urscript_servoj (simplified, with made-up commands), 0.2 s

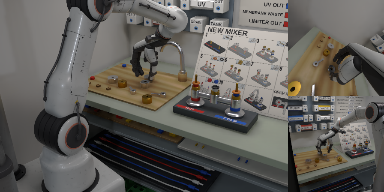R joints -9 19 94 21 79 -121, 578 235 69, -1 5 -100, 0 100 5, 49, tips 21 32 176, 33 102 178, 9 102 178, -14 58 93, -31 55 84. Torso joints 387. Base. Camera -274 -738 587, 59 68 -43, 74 -67 -4
servoj([-0.1597, 0.3346, 1.6408, 0.3739, 1.3779, -2.1105])
rq_move(164)
set_thumb([0.021, 0.032, 0.176])
set_index([0.033, 0.102, 0.178])
set_middle([0.009, 0.102, 0.178])
set_ring([-0.014, 0.058, 0.093])
set_little([-0.031, 0.055, 0.084])
set_torso([0.387])
set_base([0.000, 0.000, 0.0000])

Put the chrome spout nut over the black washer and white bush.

set_little([-0.030, 0.056, 0.084])
